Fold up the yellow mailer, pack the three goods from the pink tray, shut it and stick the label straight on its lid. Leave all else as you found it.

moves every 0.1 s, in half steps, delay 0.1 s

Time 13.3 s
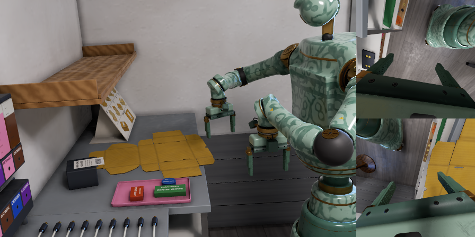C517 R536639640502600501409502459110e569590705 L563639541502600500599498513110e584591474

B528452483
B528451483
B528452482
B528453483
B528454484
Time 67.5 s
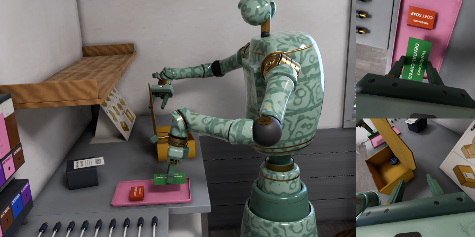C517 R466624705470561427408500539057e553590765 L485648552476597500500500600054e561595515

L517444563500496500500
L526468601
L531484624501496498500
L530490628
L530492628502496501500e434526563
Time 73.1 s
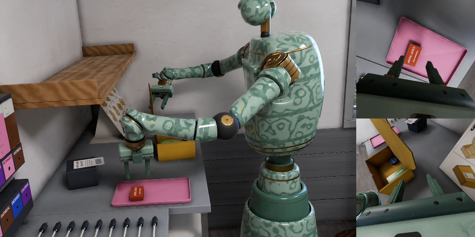C517 R466624705470562427408500539057e553590765 L457646549498597525599499513057e531597540

L498524499496506502500
L500508500
hold
hold
hold
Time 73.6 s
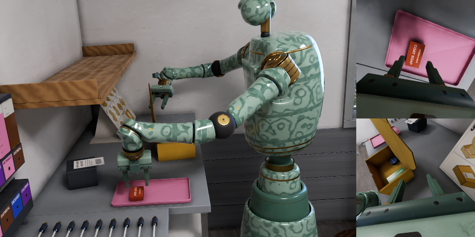C517 R466624705470561427408500539057e553590765 L457651548498597524600500508057e530598541

L498520503500504500500
L495542504500506500500
L495548504
L499538502500502500500
L501522498
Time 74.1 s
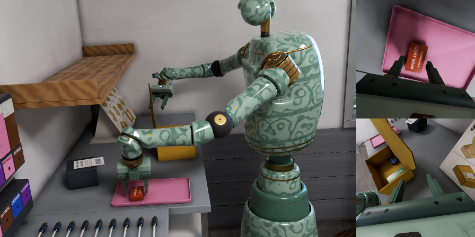C517 R466624705470561427408500539057e553590765 L456659549499597524600500505057e528598545

hold
hold
L502498501500500500497
hold
L500498500500500500497
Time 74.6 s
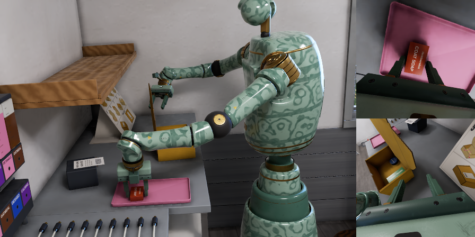C517 R466624705470561427408500539057e553590765 L456660549499597524600500505054e528598546

hold
L500500500500500500497
hold
L502498501500500500497
hold
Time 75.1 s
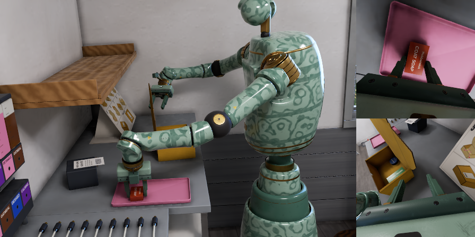C517 R466624705470561427408500539057e553590765 L456660549499597524600500505045e528598546

L503498499500500500497
hold
L500496500500500500497
L500486500500500500497
L500470500499500502497
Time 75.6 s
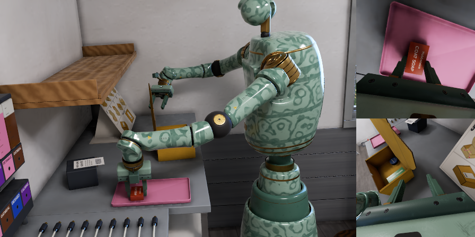C517 R466624705470561427408500539057e553590765 L456659549499597524600499505044e528598546

L500450500
L503438499500500500500
L503456499
L502482501501500498497
hold
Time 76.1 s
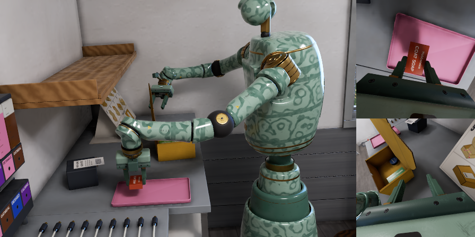C517 R466624705470561427408500539057e553590765 L456649549499597524600500505044e529597543

hold
L505464508500484500500
L513432520500468500500
L537440550502458501500
L564468583502454501500
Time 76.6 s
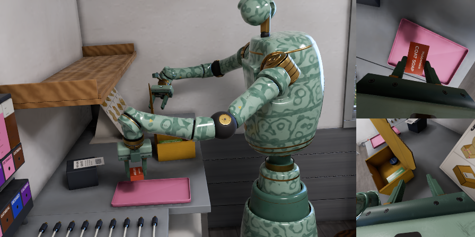C517 R466624705470561427408500539057e553590765 L459640554494597523597500524044e534599537

L577486603501452498500
L581492608501452498500
L581494608503454499500
L580494605503454499500
L580494605504454498500
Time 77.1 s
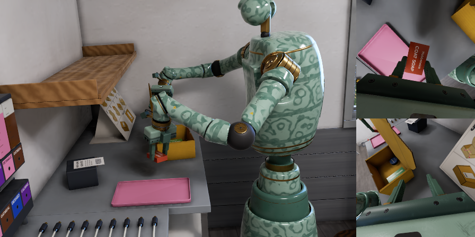C517 R466624705470561427408500539057e553590765 L479637580484597518578501562044e545604530

L579494607504454498500e492508516
L575494609504452498500e476508530
L568494609503452499500e458504547
L546496619501452498500e438500572
L520494626501452498500e425492597
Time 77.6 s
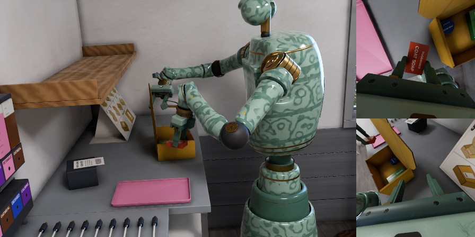C517 R467624705470561427408500539057e553590765 L496635609478597510544501590044e536605540

L502494629503452499500e424484613
L495496627503454499500e434480619
L494496629503454499500e445474628
L494500626503454499500e460476631
L497528607503460499500e488500613
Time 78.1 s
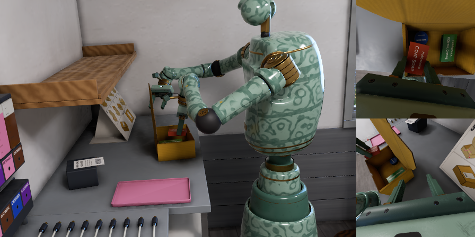C517 R466624705470561427408500539057e553590765 L495635642476597500503501600044e520599572

L498562582503470499500e513530588
L498592544502484501500e532552551
L500604514502494501500
L500588500
L501564498
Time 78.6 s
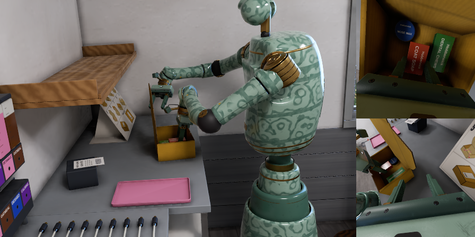C517 R466624705470561427408500539057e553590765 L495656654476597497488501599044e526609585

L501536498
L501512498500502500509
hold
L501502498
hold
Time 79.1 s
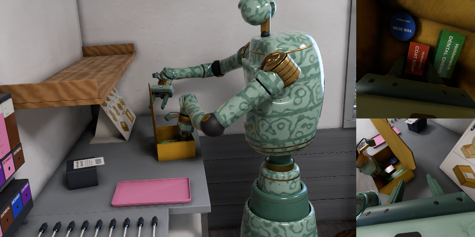C517 R466624705470561427408500539057e553590765 L495660653476597497489500599053e527611585

hold
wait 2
L500464500
L503424499
L501396498502500501500
L502388489502504504500
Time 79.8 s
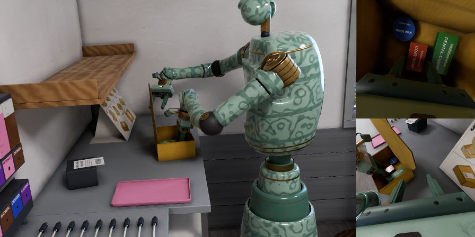C517 R466624705470561427408500539057e553590765 L495650653476597497489500599053e524606584

L502402456507518516500
L502424421511534528500e506498390
L506450397514546535500e542532359
L507466388516550538503
L508474387518552540500
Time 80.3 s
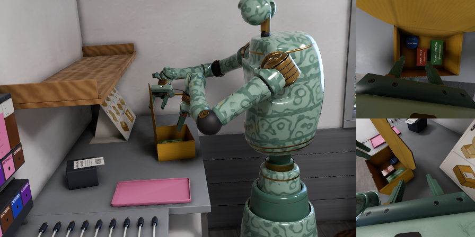C517 R466624705470561427408500539057e553590765 L495630637458590516517491598053e529607555

L508474387517552541500
L502472392516552543500
L493472403516554543500e638446353
L463480427514552542500e605442398
L435488449515548540500e556452445
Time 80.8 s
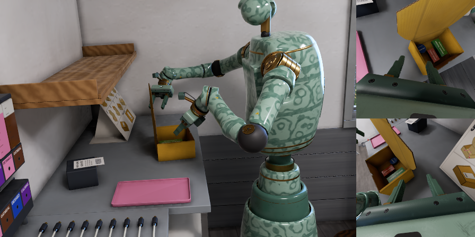C517 R467624705470561427408500539057e553590765 L495624610446567552563491577056e560600517

L429492470513536532500
L442494480509524523500
L467496489506512513500
hold
hold
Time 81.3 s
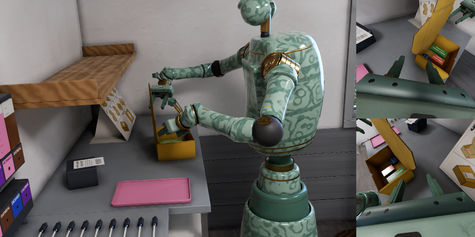C517 R466624705470561427408500539057e553590765 L482623604449550570581500559056e562595514

hold
R498500499
R496500495 L498500496 B499499499
R490498489500498500500 L495500490 B497498497
R485498483 L492498483500498500500 B494497495
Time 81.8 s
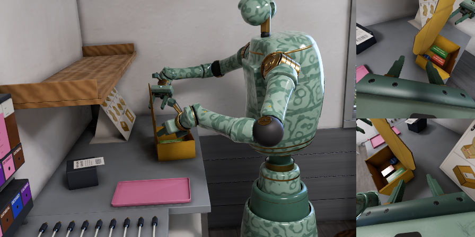C517 R466624705470562427408500538057e553591765 L481623604449550570581500559056e562595515

R478498479500498500500 L489498479 B492496493
R475498472500496500500 L487498473500496500500 B490495491
R470498469500496500500 L483498470500496500500 B488494490
R466500464502496501500 L483500468500494500500 B487494489
R464500463502496501500 L482498465499494502500 B487494488
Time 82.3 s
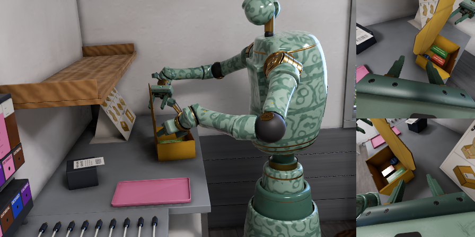C517 R466624705470562427408500538057e553593762 L482623603449550570580499559056e565593517

R462498459500494500500 L481498462499494502500 B486493487
R461498461 L480500464500496500500 B486493488
R466498464499496502500 L483500468500496500500 B487493489
R469500466502496501500 L484498469500496500500 B488494489
R472500470502496501500 L485500472500496500500 B489495490
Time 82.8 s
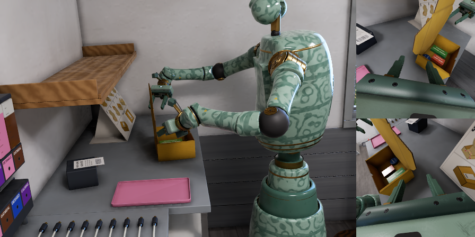C517 R466624705470562427407500538057e554593758 L482623603449550570581500559056e568590521

R476500478 L486500477500496500500 B491496492
R483498482500498500500 L492498483 B494497495
R489498488 L495498490500498500500 B496498497
L497500493
hold
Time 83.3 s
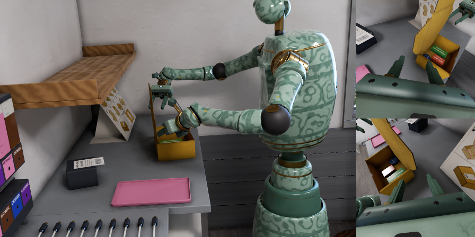C517 R466624704470562427407500538057e554593755 L482623603449550570580500559056e569590522

hold
R500500500
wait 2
R495496485
R489494469 L497498505
R483496456499502502500 L478498531
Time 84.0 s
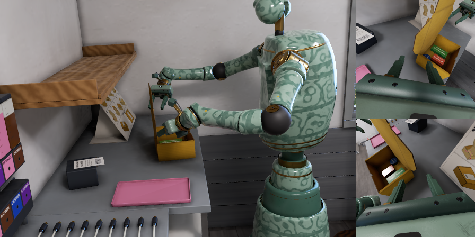C517 R465623702470562427407500538057e553593753 L482623603449550570580500560056e569590522

R480498449 L458500559
R480500449500500500500 L451500571
R480500452 L457498565
R486498465 L472496541
R493498481 L487498520
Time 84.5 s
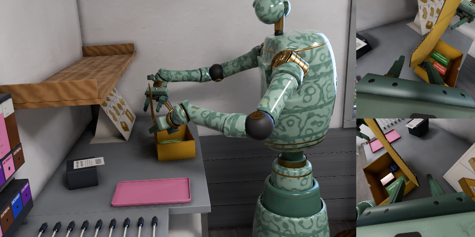C517 R460623690470561427408500538057e547592745 L472623618449550570581500559056e556598534

R499498494
hold
hold
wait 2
R503498499
hold
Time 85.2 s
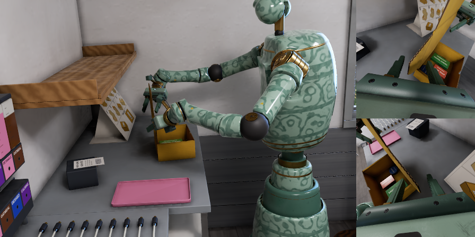C517 R460623688470561427408500538057e547592744 L471623619449550570580500559056e556598535

hold
R502498501
hold
R502498501500500500479 L501498498502500501479
R502498497500504500500 L499498497502498501500
R505498496500510500480 L500500496500492500487
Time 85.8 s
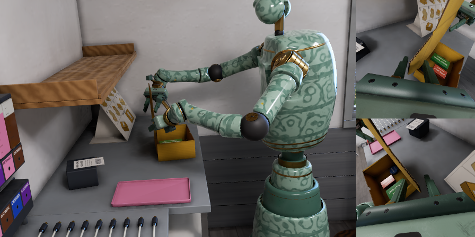C517 R460623688469562428408500539036e548593745 L471623618448550570580500560035e556598534

R517500496500522500500 L513500501498480499500
R528500497500534500490 L529500511498468499490
R536500492501548498500 L533500523500452500500e524568529
R534500484501560498500 L526500526502440501500e522602566
R532500475500564500492e526522514 L519498522502430501491
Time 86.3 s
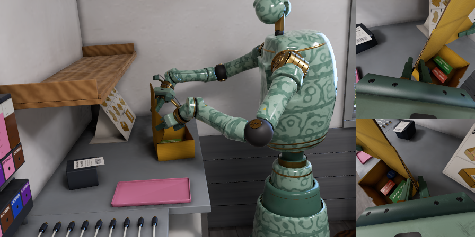C517 R466623687446563444428500569017e557594757 L476624621429551548556500583016e560610540

R525498471499570502500e515556476 L514496523502424501500
R517498477500578500497e499566445 L508498521501418503500
R508498476499582502500 L505500522502418501500
R502496482501576503500 L503500518502424501500
R502496489499546502500 L504500512500452500500
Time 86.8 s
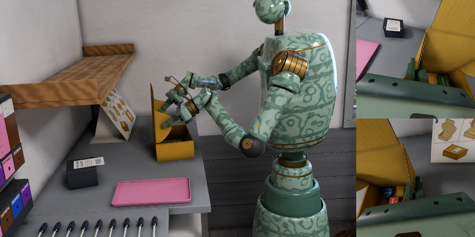C517 R470623681422562490487500599003e556608742 L478623627414550491490499599007e561631579

R499496497499518502500
hold
R500498500500500500500
hold
L502500501500500500495
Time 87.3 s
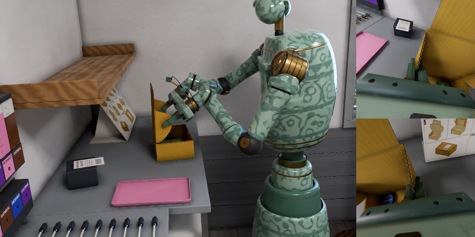C517 R470623680421562495494500600003e555609739 L478623628415550485483500598006e562632584

R502498501
hold
hold
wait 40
R502500504500502504500 L502500497498498503500
R511504505498502518500 L511504498497496517500
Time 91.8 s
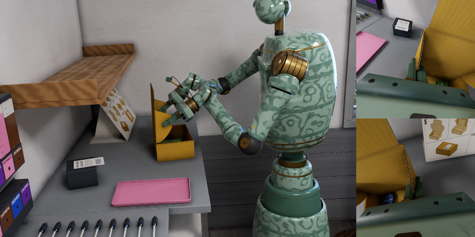C517 R470623680421561494493500600003e555610740 L479623628414550486483499599002e562632584

R520508506497502531500 L522508499495496530500
R526512507495504542500 L529514499495498542500e522504446
R526516507495504546500 L531518500495498546500e522502446
R525520506496502547500e557536519 L529522499493498548500
R524520508496502547500e552532511 L526522500493498548500
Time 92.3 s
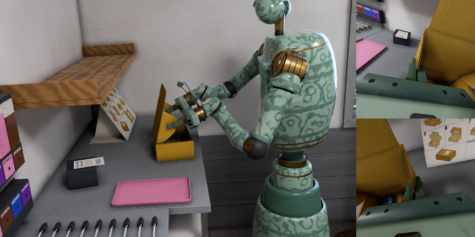C517 R476626681406533493493503600003e568618745 L484626629403520484483497599002e567633572

R522520507494502543500e548532502 L523524501496498545500
R518518505495502537500e539530494 L520522498497498538515
R511512505498502522500 L513514499498498522500
R506506499
hold
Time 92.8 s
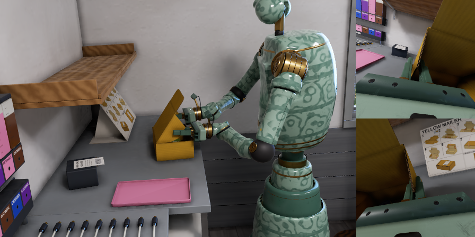C517 R480630682400503492492504600003e576624745 L489631629402490483484496599017e570634570

R503500499500498500500 L509500501500500500500
R502500501504492500500 L540508504
R501500506509486501500 L564512507
L549508505
R502498501502496501500 L518502502
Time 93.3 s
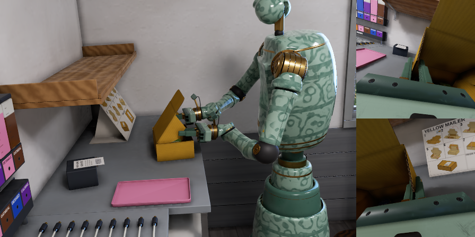C517 R480631682401504487487500599003e575622748 L496632630402490483484496599017e575635570

hold
hold
L532500506
L558500509e530508498
R502498501 L554498501
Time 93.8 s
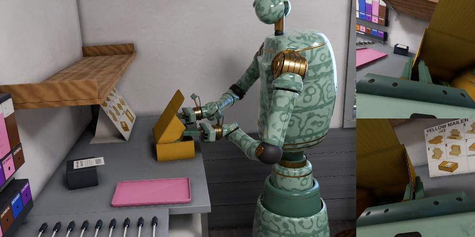C517 R480630682401504486486499599003e575621749 L502633631402490483484496599017e580637570

L531490484
L507484448494500494500
L487480416486502481507e498468413
L465474409472504461500e478454408
L449470420461506442505e462452429
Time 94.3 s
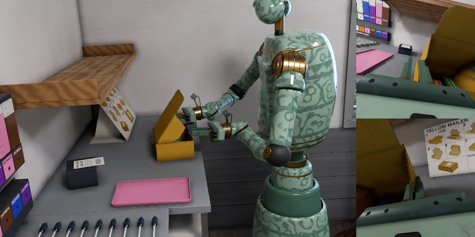C517 R480630682401504486486499599003e575621750 L506630618401498485485504599024e580631555

L442468430453508432500e451456455
L446468440452510430506e443464481
L452464453454516431500e431470504
L459458474460528432507e422474526
L474446519473546438500e413472540
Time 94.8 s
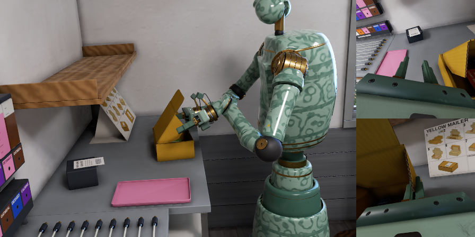C517 R480630682401504486486499599003e575621749 L492621602414550486512546588042e564621550

L487436558489562443506e404458548
L495430579495568447500e398436542
L500430583499570450506
L502426584500572451500e402380516
L505426581501570449505
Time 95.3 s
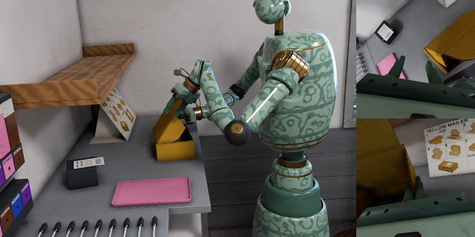C517 R480630682401504486486499599003e575621749 L488603618449584520576533556054e538602559

L505432586501566449500
L504448595501562453500e442398570
L499490603502540471500e462448583
L493530602501516487500e482504588
L494550588
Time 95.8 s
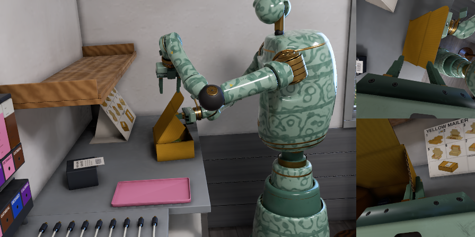C517 R480630682401504486486499599003e575621749 L488592642495594534599501511059e525582577

L494546570
L498530541
L500518519
hold
hold
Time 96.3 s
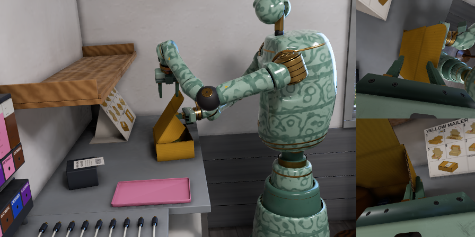C517 R480630682401504486486499599003e575621749 L486599655496594534599500511059e525586586

hold
hold
hold
L507512500500500500507
L513522499500502500500
L520532498
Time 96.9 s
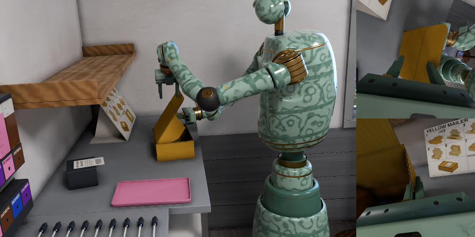C517 R480630682401504486486499599003e575621749 L487600655496594534599500511064e525587586

L526540500e515540495
L528550501
L523554501
L512554500
L500552500
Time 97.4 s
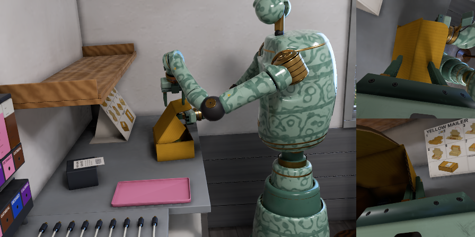C517 R480631682401503485485499599004e576621749 L493611655497594535599500511066e529598584

L488546500
L482538498499500502490
L481530497
L485524498499500502479e510516514
L492516497e507512511
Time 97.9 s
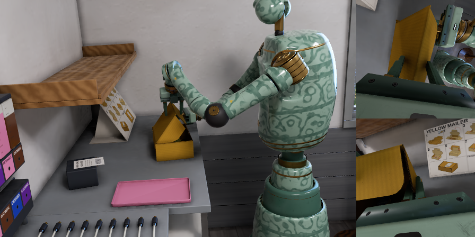C517 R479631682401504486486499599003e575621749 L489620655497594535599500510047e532603586

L498516499498500499490
L501514498498500499490
L504514500498500499490
hold
L506514502499500497507
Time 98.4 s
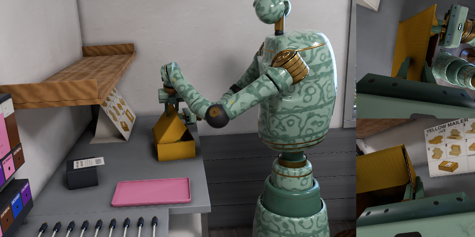C517 R480631682401504485485499599003e576621749 L488621655495594534599502510030e532604587

hold
hold
hold
hold
R500498500500500500514
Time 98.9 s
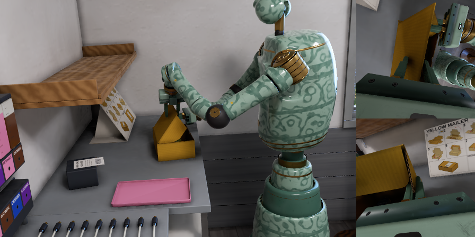C517 R480631682401504485485499599003e576621749 L489621655495594534599501510038e533604587

hold
hold
R500498496 L503508502499500497497
R519498500 L503508502499500497496
R555500506 L502508501501500498490
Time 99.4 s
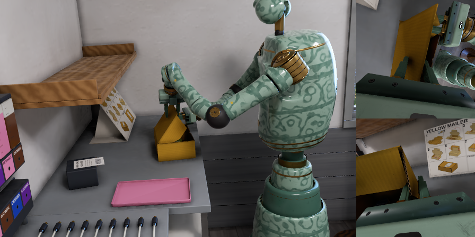C517 R481630683401503486486499599017e576621750 L489621655496594534600501510036e532604587

R576500510e546504529
R551502509e529500521 L502508501501498498505
R517504503e509500508
L500506500499500497500
hold
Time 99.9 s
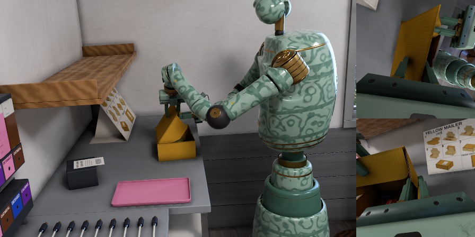C517 R491630684401503486485499599017e582621754 L489622655496594534599500510038e533604586

hold
R500500500 L500500500500500500500
hold
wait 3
R514500500
R531502500
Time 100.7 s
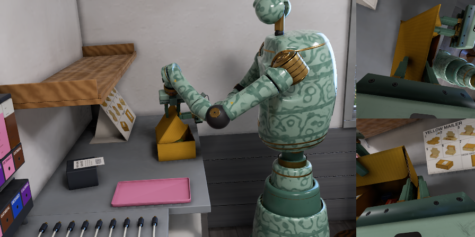C517 R492630684401504485485499599017e583622755 L489622655496594534600500510038e533604586

R546500503
R552492507
R543488515
R522488526e515482528
R494492551e508468540
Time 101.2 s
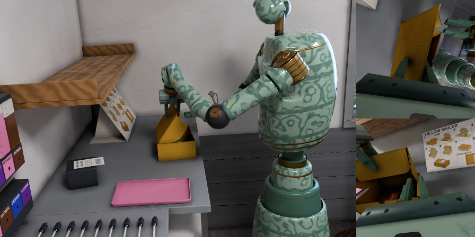C517 R502629688401504485485499599017e590620760 L489622655496594534600500510038e533604586

R469498572500500500509e504458545
R432506573501500498500e485460531
R404514558500500493505e460468510
R402514542504502472500e440462505 L500500500
R419512527506504449503e425446507
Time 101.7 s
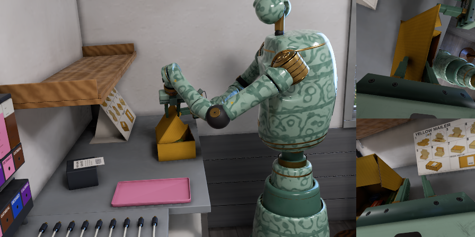C517 R484631704402512486486499599031e584611766 L489622655496594534600500510038e533604586

R438508515507504436500e417430504
R452508508508502432503e415424496
R464506505507502429500e414422486
R471506505506504426503
R471502505506504426500
